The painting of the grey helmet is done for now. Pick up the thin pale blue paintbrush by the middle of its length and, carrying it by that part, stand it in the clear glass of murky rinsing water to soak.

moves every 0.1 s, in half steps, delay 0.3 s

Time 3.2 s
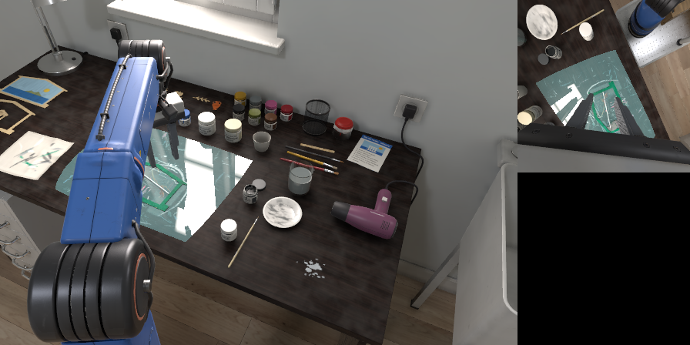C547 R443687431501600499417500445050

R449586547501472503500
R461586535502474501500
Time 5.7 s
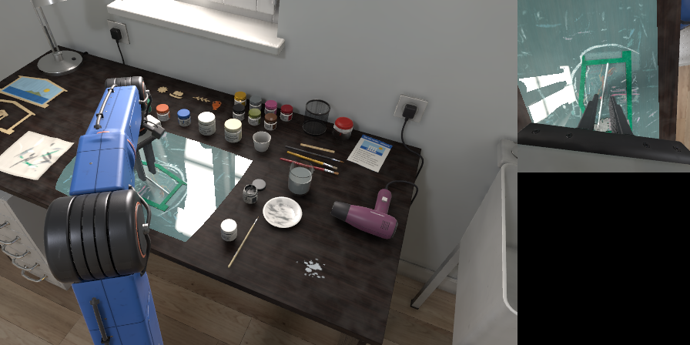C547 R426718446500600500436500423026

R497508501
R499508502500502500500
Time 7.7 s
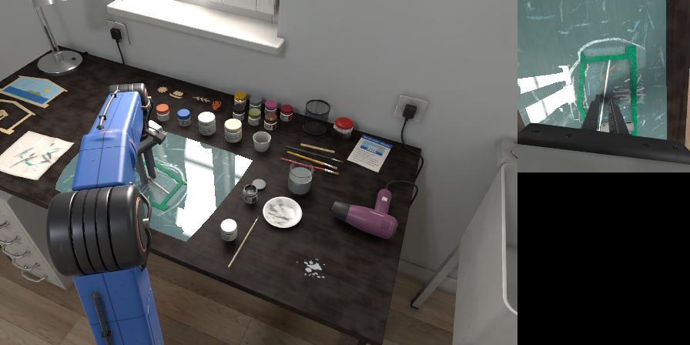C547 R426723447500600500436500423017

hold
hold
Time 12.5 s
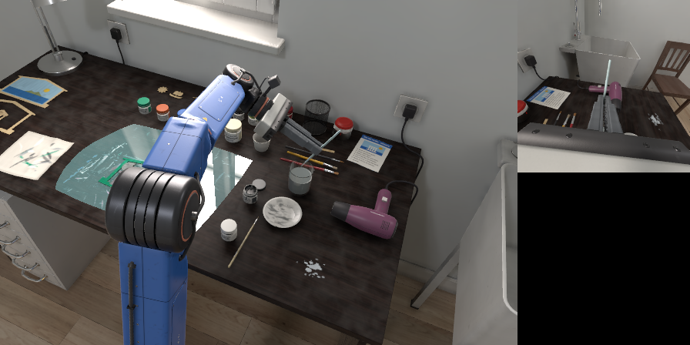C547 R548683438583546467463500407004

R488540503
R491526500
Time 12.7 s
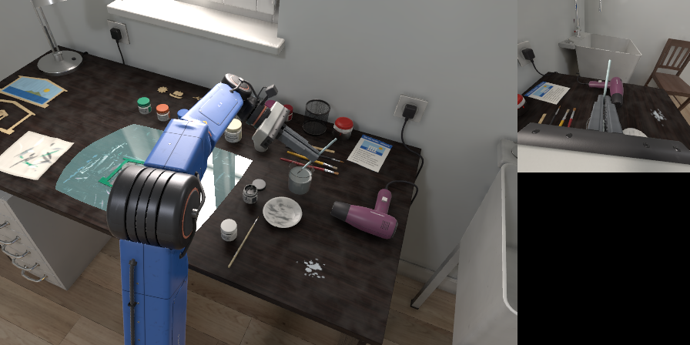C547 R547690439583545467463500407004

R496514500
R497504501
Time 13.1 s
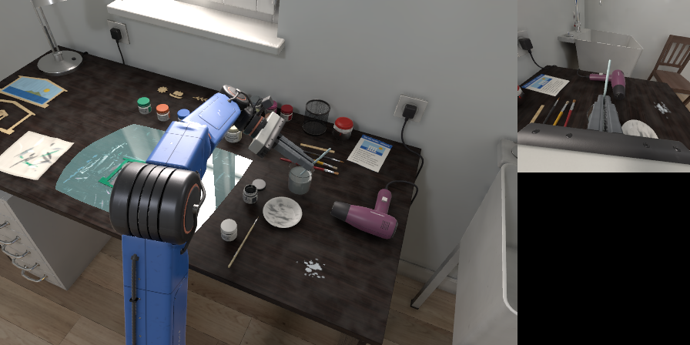C547 R545698439583546467463500407004

hold
R499496497500500500512
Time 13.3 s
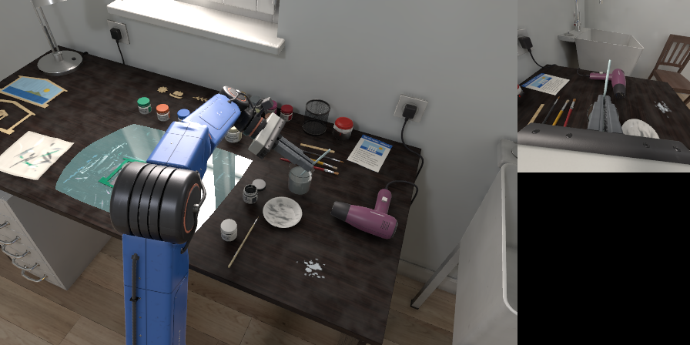C547 R545699439583546467463500407004

hold
hold
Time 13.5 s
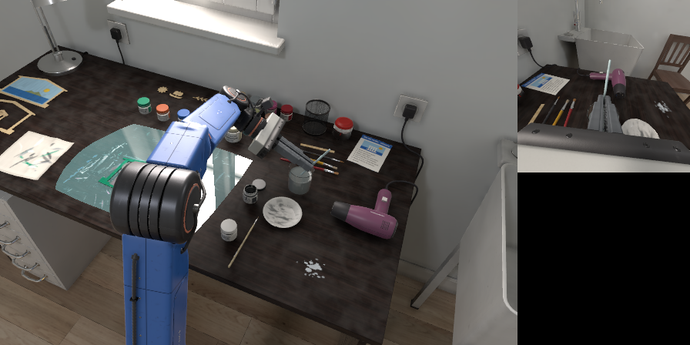C547 R545699439583546467463500407004

hold
hold
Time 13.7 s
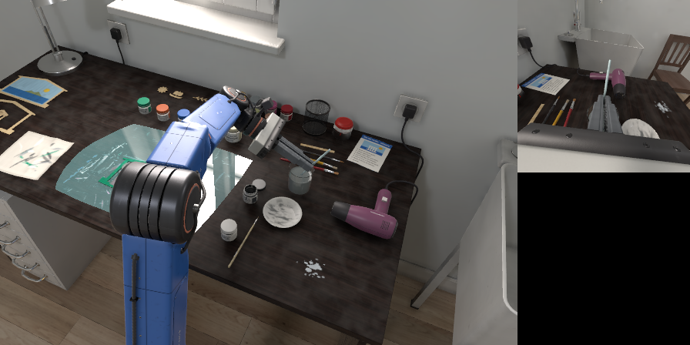C547 R545699439582546467463500407004

hold
hold
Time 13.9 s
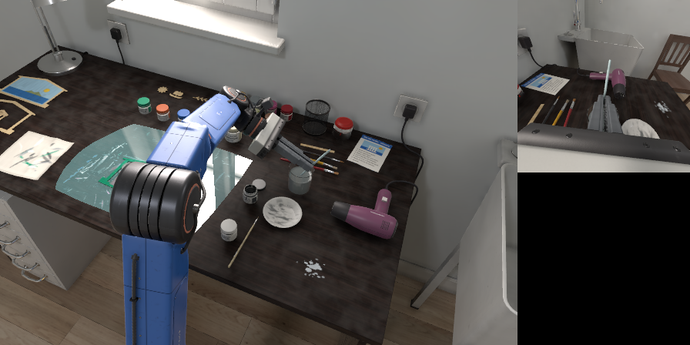C547 R545699439582546467463500407016

hold
R490484502
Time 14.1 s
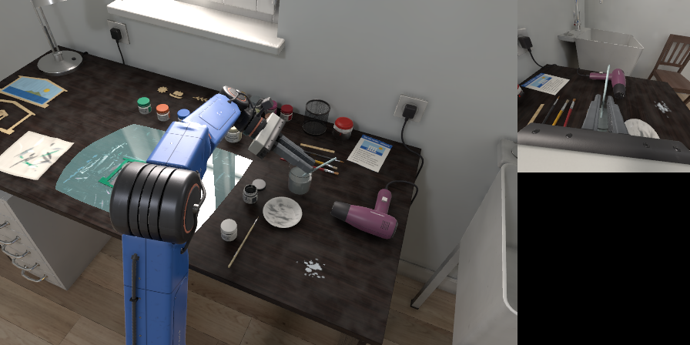C547 R545699439582546467463500407016

R479468508501500498534
R465444514
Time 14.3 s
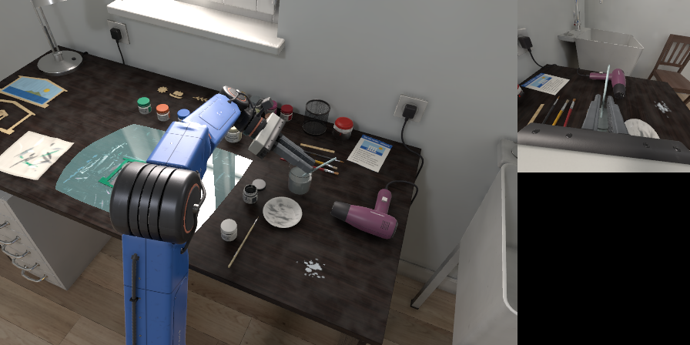C547 R545699439582546467463500407016

R455424516
R449410518
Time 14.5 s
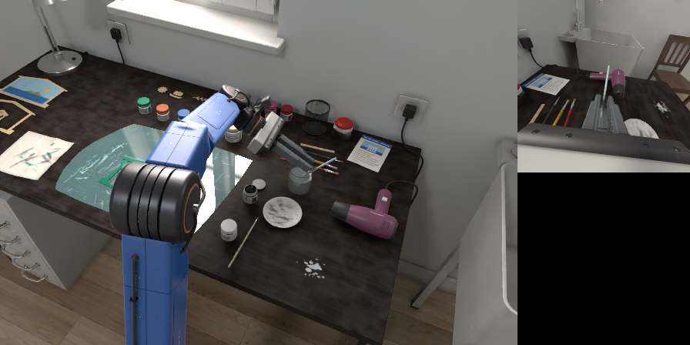C547 R544697440583546467463500407016

R452410517
R463426513
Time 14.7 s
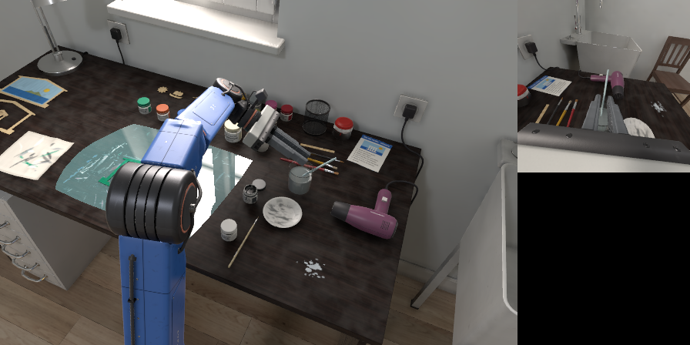C547 R539689442583546467463501407039

R474448508
R488472503
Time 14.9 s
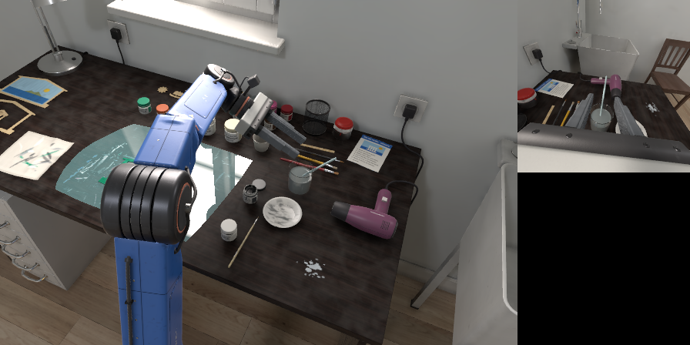C547 R534680444583546467463501407050

hold
hold
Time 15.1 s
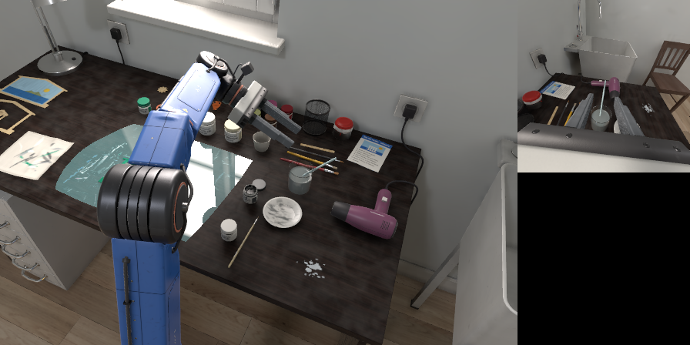C547 R531675445583546467463500407050

hold
hold
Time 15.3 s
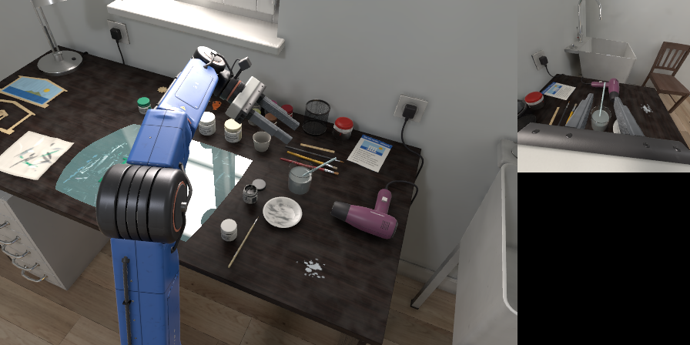C547 R530674445583546467463501407050

hold
R502496496
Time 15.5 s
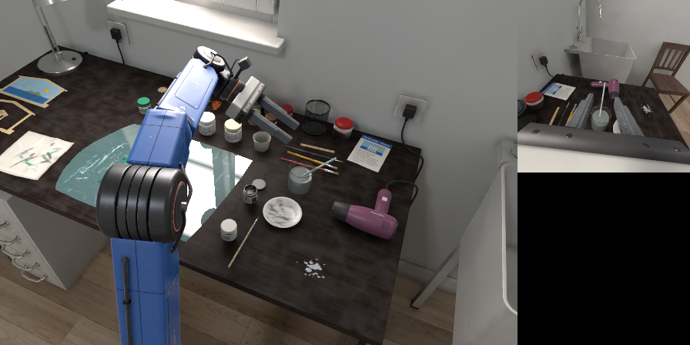C547 R530674445583545467463501407050

hold
hold
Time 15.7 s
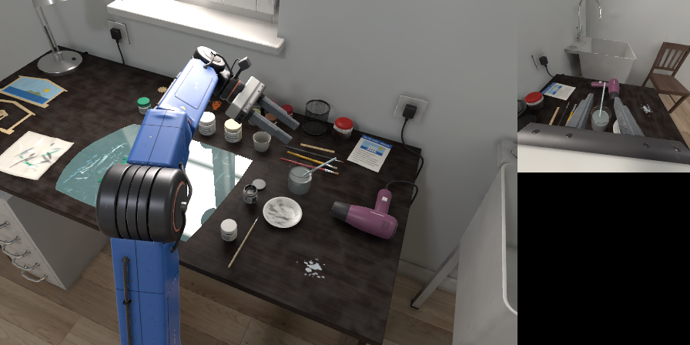C547 R530674445583545467463501407050

hold
hold
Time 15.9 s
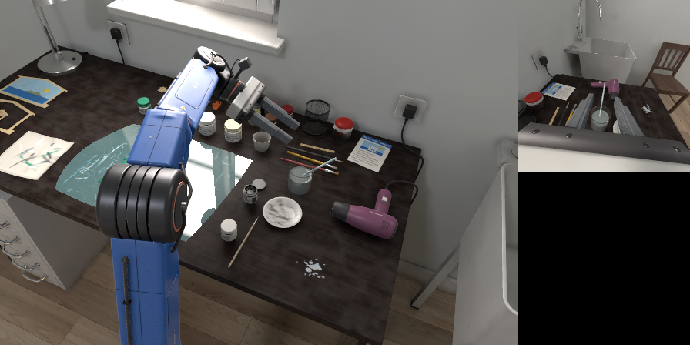C547 R531674445583545467463501407050

hold
hold
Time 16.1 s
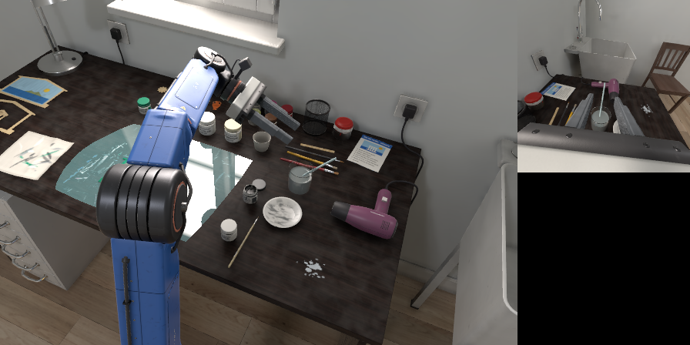C547 R531674445583545467463501407050

hold
hold
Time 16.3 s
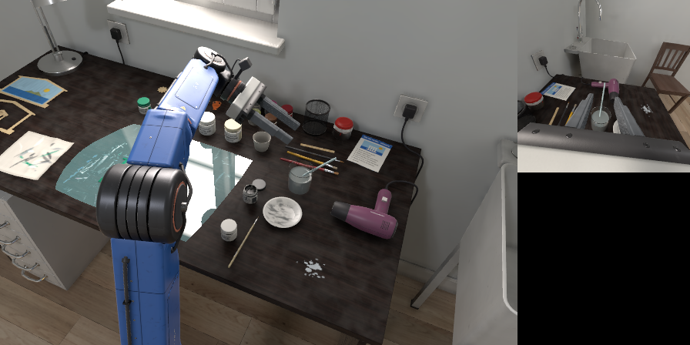C547 R531674445583545467463501407050

hold
hold
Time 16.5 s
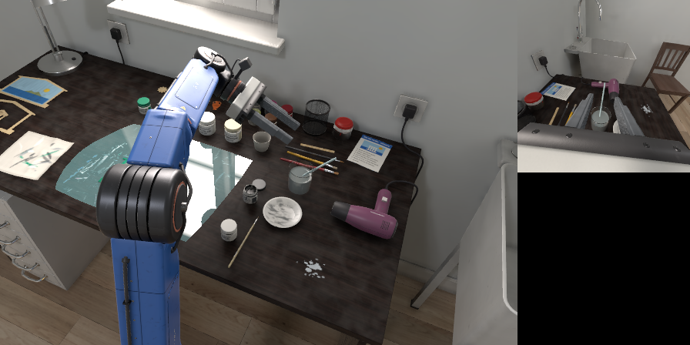C547 R531674445583545467463501407050

hold
hold
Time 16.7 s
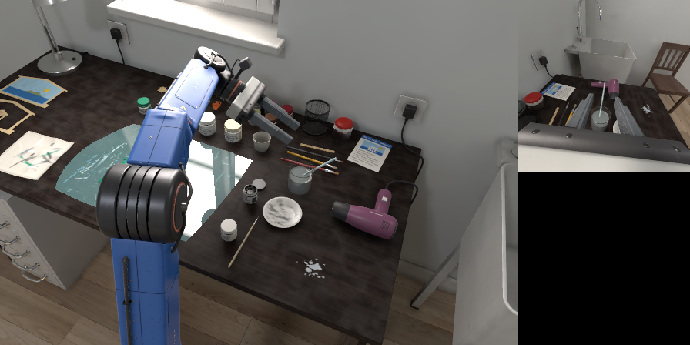C547 R531674445583545467463501407050

hold
hold
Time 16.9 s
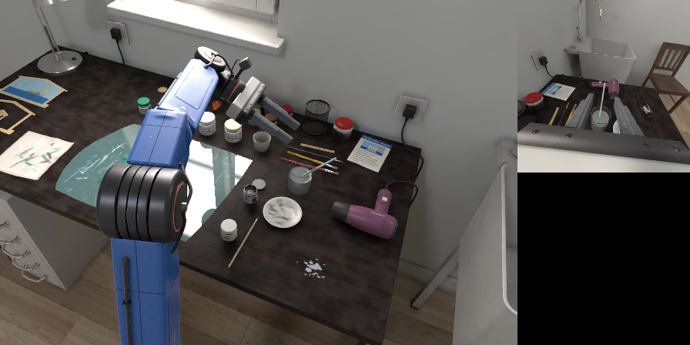C547 R531674445583545467463501407050

hold
hold
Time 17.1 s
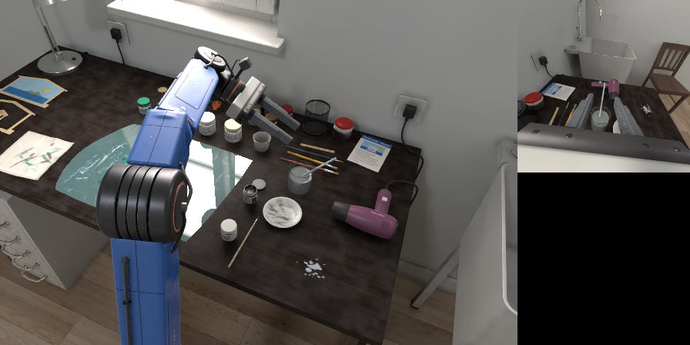C547 R531674445583545467463501407050

hold
hold
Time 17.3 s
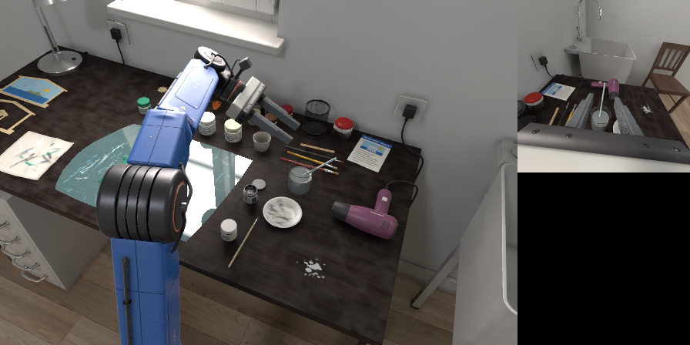C547 R531674445583545467463501407050

done
